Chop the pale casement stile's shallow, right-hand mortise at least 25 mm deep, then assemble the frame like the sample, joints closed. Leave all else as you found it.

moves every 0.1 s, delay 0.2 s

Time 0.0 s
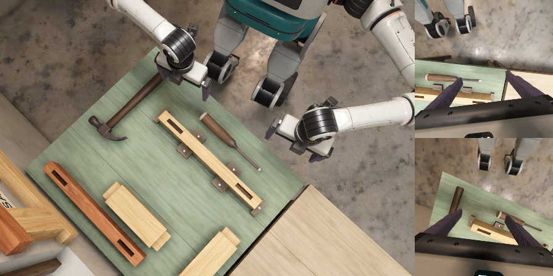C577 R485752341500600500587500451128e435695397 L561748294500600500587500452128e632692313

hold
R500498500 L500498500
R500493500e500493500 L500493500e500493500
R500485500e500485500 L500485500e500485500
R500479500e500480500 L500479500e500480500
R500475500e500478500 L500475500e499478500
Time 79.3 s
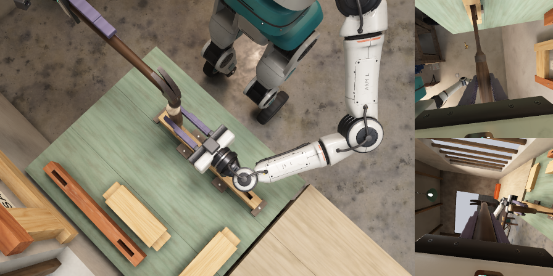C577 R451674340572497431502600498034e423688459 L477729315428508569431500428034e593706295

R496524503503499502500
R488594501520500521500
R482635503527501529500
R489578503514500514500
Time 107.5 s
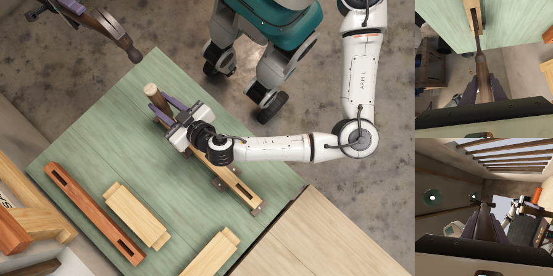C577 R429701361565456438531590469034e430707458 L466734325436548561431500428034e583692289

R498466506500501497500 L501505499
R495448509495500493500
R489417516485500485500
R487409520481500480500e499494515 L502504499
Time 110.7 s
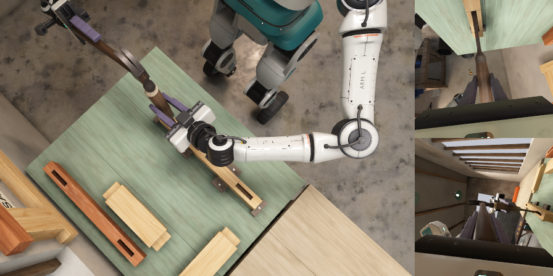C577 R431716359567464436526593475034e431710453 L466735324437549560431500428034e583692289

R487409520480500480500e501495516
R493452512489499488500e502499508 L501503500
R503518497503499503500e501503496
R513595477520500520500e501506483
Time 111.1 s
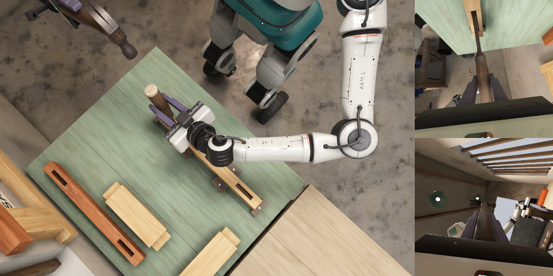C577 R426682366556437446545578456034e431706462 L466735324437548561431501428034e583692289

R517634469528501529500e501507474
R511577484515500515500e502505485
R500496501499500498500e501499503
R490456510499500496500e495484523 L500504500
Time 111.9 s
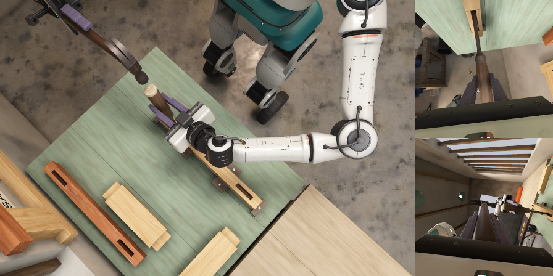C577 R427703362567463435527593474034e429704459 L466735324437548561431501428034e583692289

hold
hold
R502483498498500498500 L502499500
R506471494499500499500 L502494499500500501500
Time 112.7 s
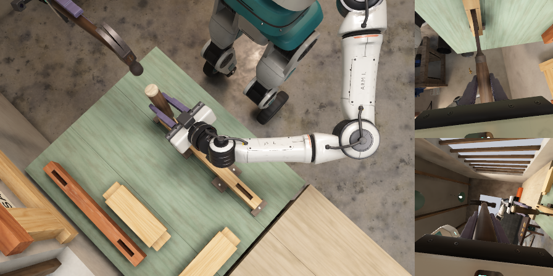C577 R429690360568468434523595478034e427698464 L467733324436546561431500428034e585693289

R526476477505499506500 L514493487510500510500
R526476477505499506500 L514494486509500510500
R523477479504500505500 L513496488508500509500
R519481483503500503500 L510497491507500507500
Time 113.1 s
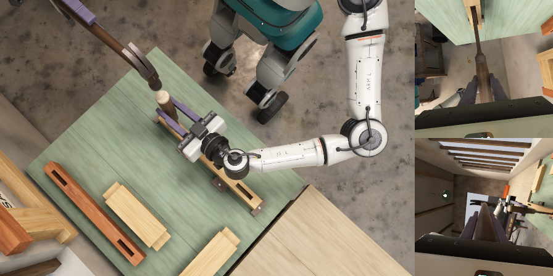C577 R440681350571487431509599491034e424690464 L472729319430528566431499427034e592699291

R511488490500499500500 L505498496
R504495496498499498500 L501499499501500501500
hold
hold
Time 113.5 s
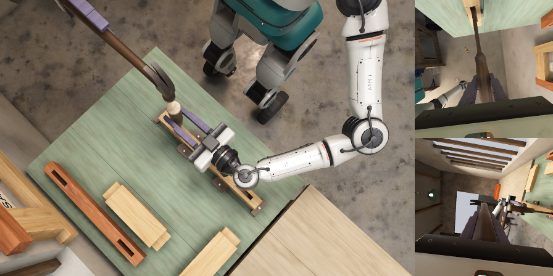C577 R448674343572500431499600500034e422684460 L477728315428515568431499427034e595703294

hold
hold
R500497501
R501496501
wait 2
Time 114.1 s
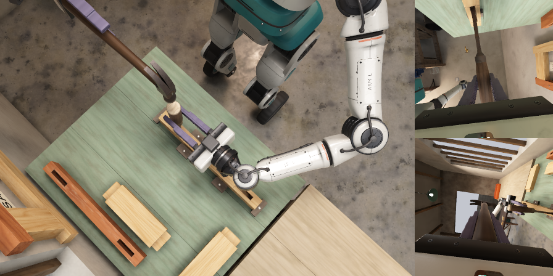C577 R448674342572500431500600500034e422685460 L477728315428514568431499427034e595703294

hold
L500500501
L500501502
L500503502
L500504501
R500498500 L500506501
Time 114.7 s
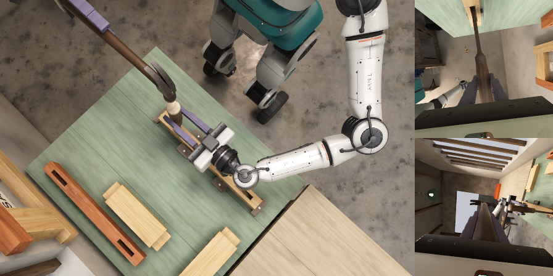C577 R448673343572500431500600500034e422685460 L476728315428514568431499427034e595703294

hold
hold
hold
R512465497484500484500
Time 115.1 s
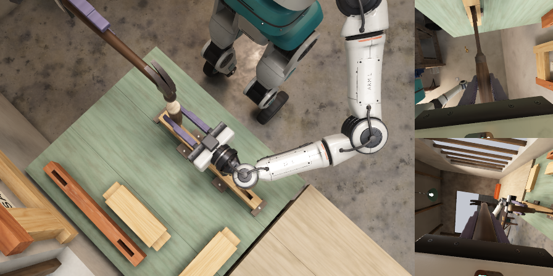C577 R448673343572500431500600500034e422685460 L476728316428514568431499427034e594704294

R520440496474500473500
R512469499 L501505500
R499525501503499501500
R487595503520500521500
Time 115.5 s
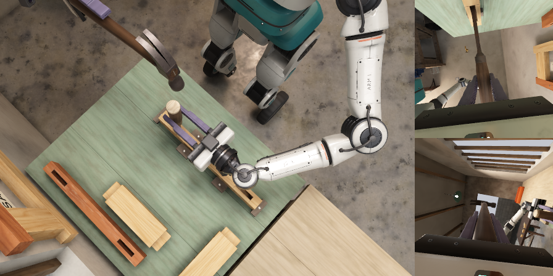C577 R454660342568468434523595478034e424694458 L476728316428514568431499427034e594704294

R480635506527501529500
R488578505515500514500
R501500500501500498500
R507465496497501495500
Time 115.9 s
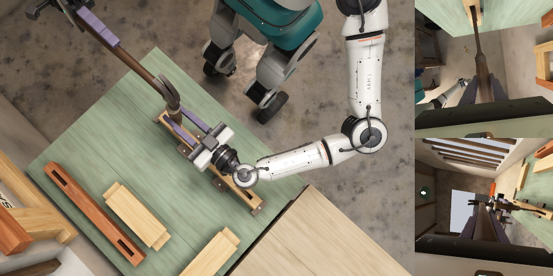C577 R448695343573502431497600500039e424691461 L476728316428514568431499427035e594704294

R510446496493501492500
R511414496484500484500e497492496
R511407497480500480500e499501491
R505451499489500489500e500504493
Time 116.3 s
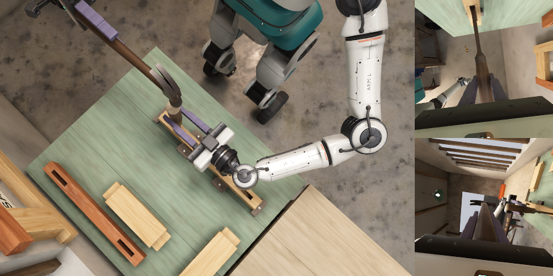C577 R451679342571487431509599491034e424693461 L476728316428513568431499427034e594704294

R497518501503499503500e500499502 L501506500
R486595503519500520500e500494509
R480636506527501528500e500495507
R488579505515500514500e501501503
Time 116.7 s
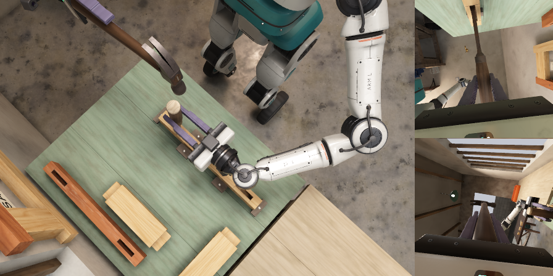C577 R452670342571482432513598487034e423691459 L476728316428513568431499427034e594704294

R500499500501500499500e500500501
R503453496500501498500e496486501
R501430497499500498500e493477497
R500443500e495482497
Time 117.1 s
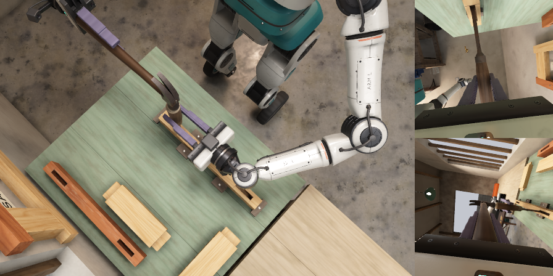C577 R448692343572499431501600500034e424691461 L476728316428514568431499427034e594704294

R500479500e499496499
Re500501499
Re501504500
hold
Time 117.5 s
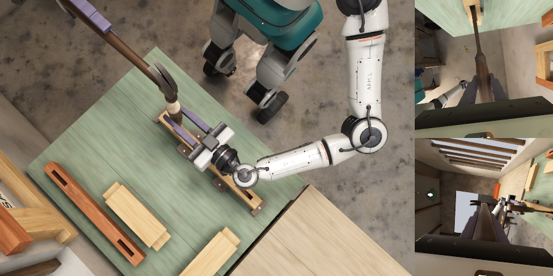C577 R449675343572501431499600501034e422684460 L476728316428513568431499427034e594704294

hold
R511463497484500483500
R519437496474500473500
R512466500
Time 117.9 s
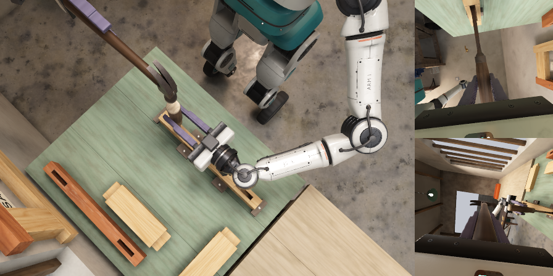C577 R450669342572489431508599492034e423687460 L476728316428513568431499427034e594704294

R499524501502499502500
R487595502520500520500
R480635504527501528500
R489578504
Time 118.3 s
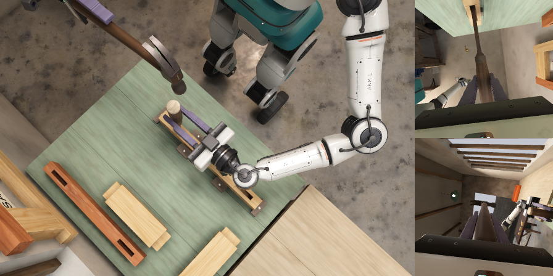C577 R452670342571482433513598487034e424692459 L476728316428513568431499427034e594704294

R501499501501500500500
R507466497498501496500
R509447497493500492500
R511415497484500484500
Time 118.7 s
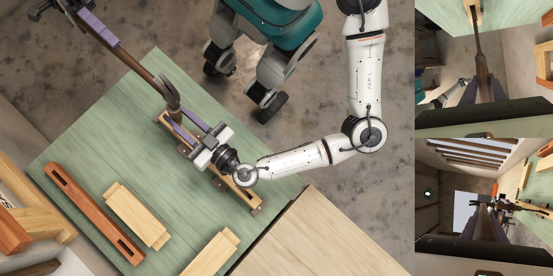C577 R449692343572500431500600500034e424692461 L476728316428514568431499427034e594704294

R512406498480500480500
R505451499489499488500
R497518501503499502500
R486597501519500520500e498488510
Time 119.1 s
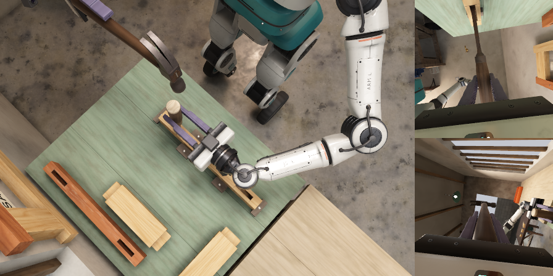C577 R454659342569471434521596479034e424693459 L476728316428513568431499427034e594704294

R480636505527501529500e498489507
R488578505515501514500e500499502
R500499501500500498500e501503501
R503453497499500498500
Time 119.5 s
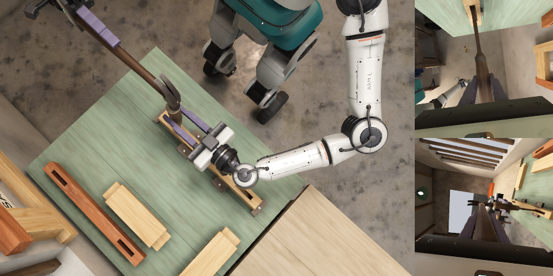C577 R448694343572505431496600503040e423689461 L476728316428514568431499427035e594704294

R501431497500500499500
R501442500498500499500
R500479500 L501505500
R498496499
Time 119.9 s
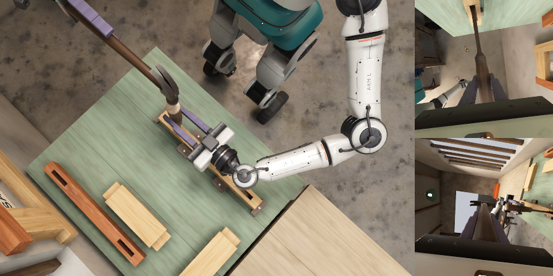C577 R449675343572501431500600501034e423687460 L476728316428513568431499427034e594704294

hold
R501496500496500496500 L500500500500500500500
R501496500496500496500 L501500500
hold
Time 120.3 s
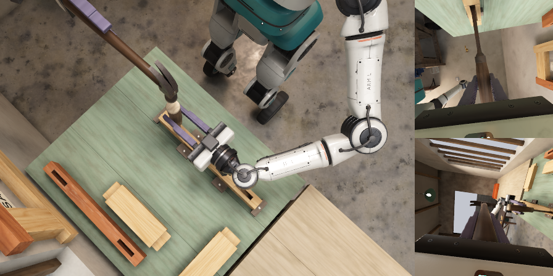C577 R449674343572502431499600502034e422684460 L476728316428513568431499427034e594704294

L501499499502499502500
R501498500497500497500 L500499499503499503500
L500499500502500503500
L500499500
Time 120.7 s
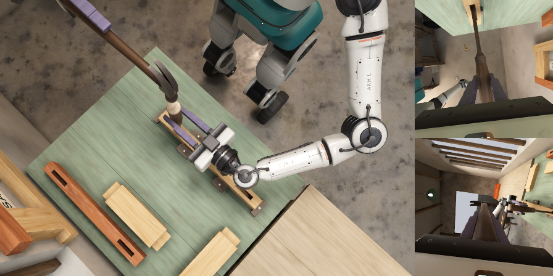C577 R449674342572501431500600501034e422685460 L476728315427510568432499427034e595705295

hold
hold
R500497500
hold
L500499501
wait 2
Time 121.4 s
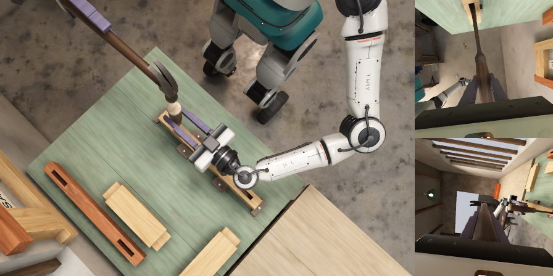C577 R449674342572500431500600501034e422685460 L476728315427509568432499427034e594706295

hold
L500500501
L499502502
L499504502
L500506501
hold
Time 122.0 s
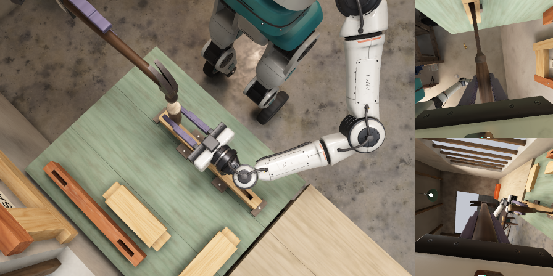C577 R449674342572500431500600501034e422685460 L476728316427509568432499427034e594706295

hold
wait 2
L500500500
L500501501499500499500
L500501500499500497500
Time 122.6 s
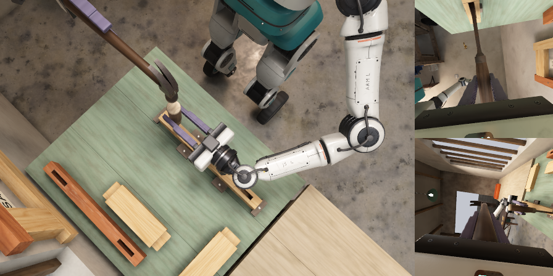C577 R449674343572500431500600501034e422685460 L476728316427508568432498427034e594706295

L501501499498500496500
hold
hold
hold
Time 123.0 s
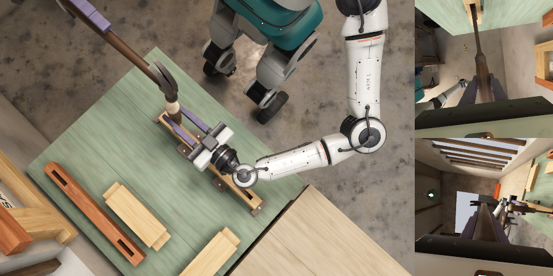C577 R449674342572500431500600501034e422685460 L476728316428512568432500427034e594704295

L500501500
L500503500
L501505500
hold
L500506500
R500498500497500497500
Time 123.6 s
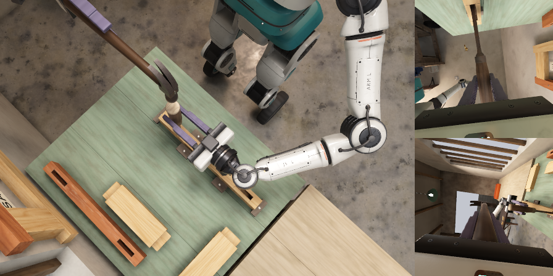C577 R449674343572500431500600501034e422685460 L476728316428512568432500427034e594704295

hold
hold
hold
R509464496484500485500
R515439494474500474500 L500505501
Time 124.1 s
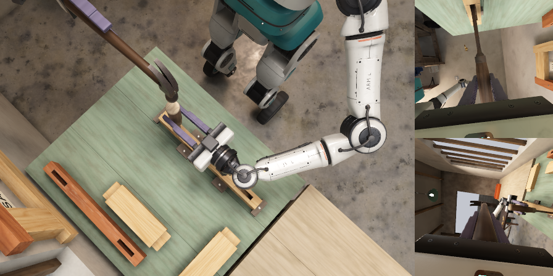C577 R449674343572500431500600500034e422685460 L476728315428512568432500427034e594704295

R508468497
R497525500503499501500
R486595503520500521500 L500504500
R481634506527501529500
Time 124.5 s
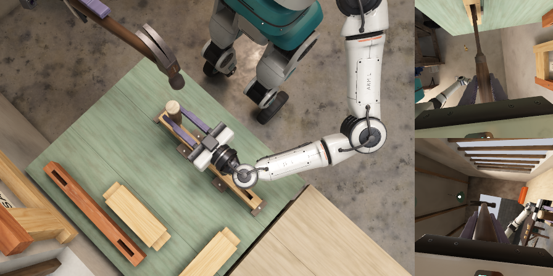C577 R453660341568468434523595478034e424695457 L476728316427512568432500427034e594704295

R488577505515500514500
R502500501500499498500
R508466497497500495500e496487502
R510446496493500492500e496488500 L501505499
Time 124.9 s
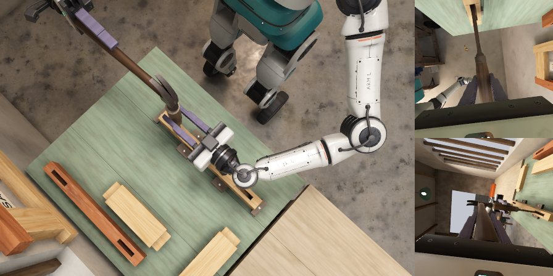C577 R447695343572502431498600501039e424693460 L476728316427512568432500427034e594704295

R511414496485500486500e499499494
R512407498482499481500e501508489 L500504500
R505451500489499489500e501507493 L500504500
R496518501502500502500e501502502
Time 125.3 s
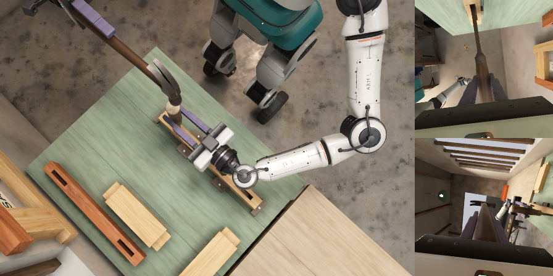C577 R451673341571483431512599488034e424691460 L476728316427512568432500427034e594704295

R485597501519501520500e500495509 L500505500
R480635506527501529500
R489578505515500514500
R500501501502500499500
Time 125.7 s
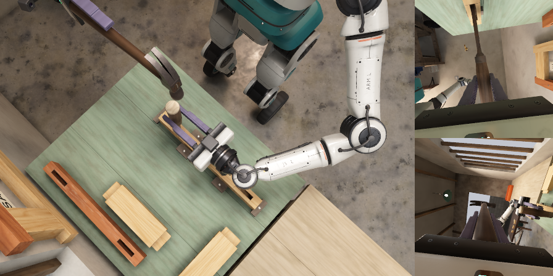C577 R450679341572493431505600494034e423690460 L476728316428512568432500427034e594704295

R503454497500500498500
R501432498499500499500
R500444500497500499500
R500479501 L501504501
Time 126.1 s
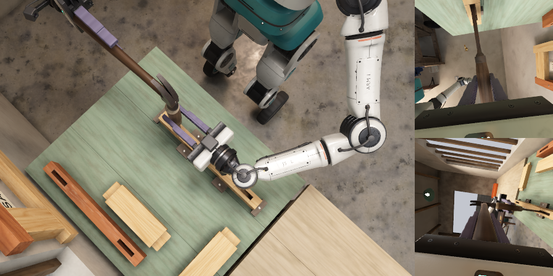C577 R448683342572500431500600501034e423687460 L476728316428512568432500427034e594704295

L500504500
hold
R501496500496500496500
hold
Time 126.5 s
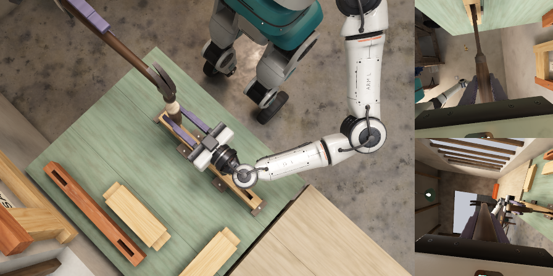C577 R448675342572503431498600502034e422685460 L476728316428512568432500427034e594704295

R507479497490500489500
R517447494478499477500
R515451496478499478500
R504494500493499492500
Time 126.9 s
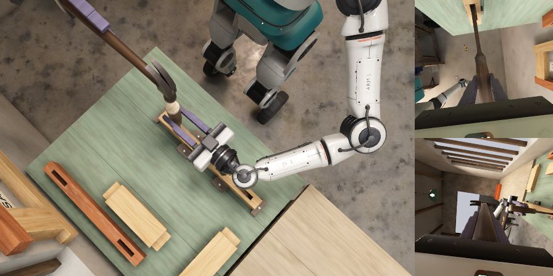C577 R450668342571488431509599491034e423691458 L476728316428512568432500427034e594704295

R492560502512500511500
R482627505526501528500e496483512
R483615506523501524500e497488506
R495527503504500503500e501501502
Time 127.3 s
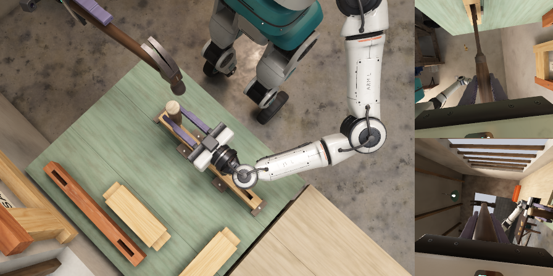C577 R452671341572483432513598488034e424693459 L476728316427512568432500427034e594704295

R505484499500500496500e500498503
R508457496496500495500e498493502
R511429496489500489500e499498498 L501505500
R512404497481500481500e501506492
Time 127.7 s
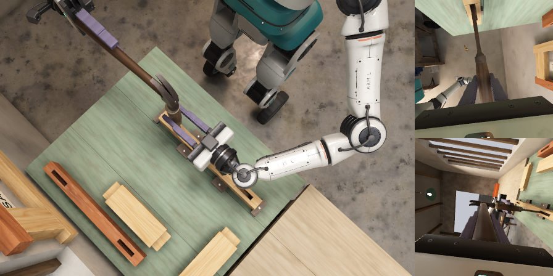C577 R448692343572498431502600499034e424692460 L476728316428512568432500427034e594704295

R509425498483500483500e501508490 L500504500
R501482500495500495500e500502497
R491558501512500512500e500496507
R481628505526500527500e499492508
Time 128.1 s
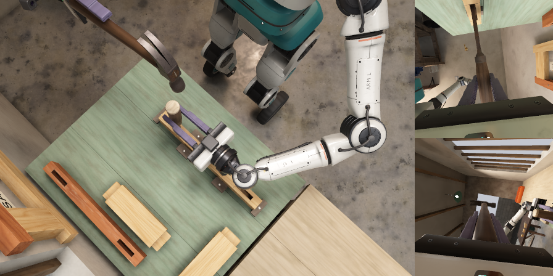C577 R453660341569470434522595479034e424692458 L476728316427512568432500427034e594705295

R483616506522500523500e500497504
R496528503503500503500e501504501
R503476499501501498500e498493503 L501505499
R502438497500500499500e494479500
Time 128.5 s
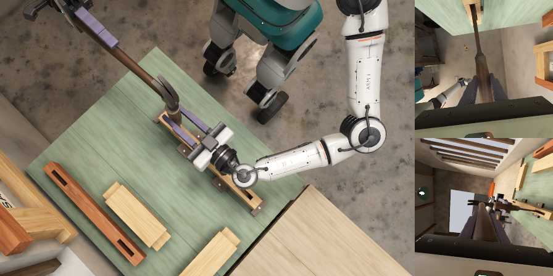C577 R447695343573501431498600500039e424692460 L476728316427512568432500427035e594704295

R500432498498500499500e494479497
R501463500499500500500e497489498
Re499498499
hold
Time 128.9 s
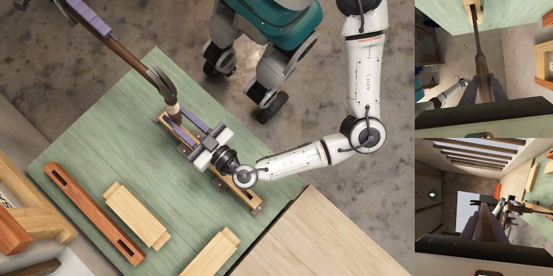C577 R448676342572499431501600499034e422686460 L476728315428511568432500427034e594705295

hold
R500496500496500496500
R501491499494500494500
R511463497484500483500
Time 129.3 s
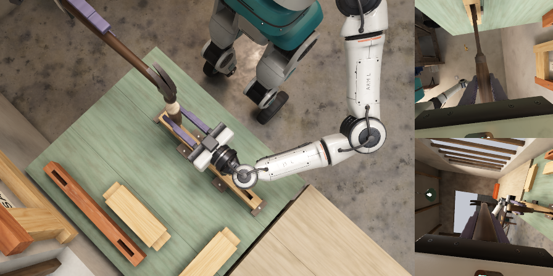C577 R448674342572501431499600501034e422685460 L476728316428512568432500427034e594705295

R519442496476500475500
R511470499
R498524501502499502500
R486595502520500520500
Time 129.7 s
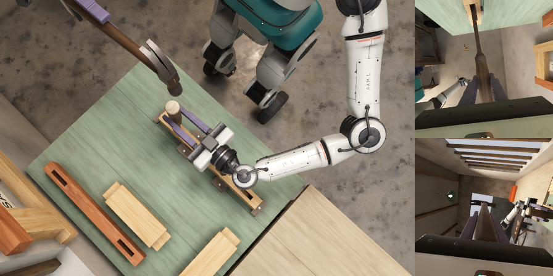C577 R453661341569473433519596481034e424692458 L476728316428512568432500427034e594705295

R480635505528501529500
R488578505515500514500
R501501501499500498500
R507466497496501495500
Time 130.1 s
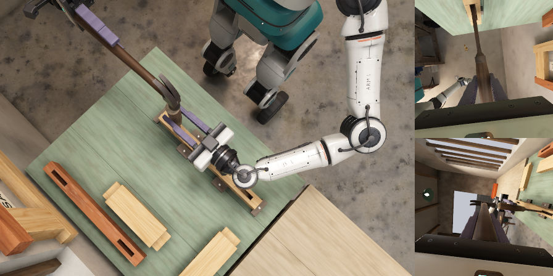C577 R448693342572505431495600503037e423690460 L476728316428512568432500427035e594705295

R509446496493500492500 L501506499
R511414496484500484500
R512407497480500480500 L501505501
R505451499489499488500
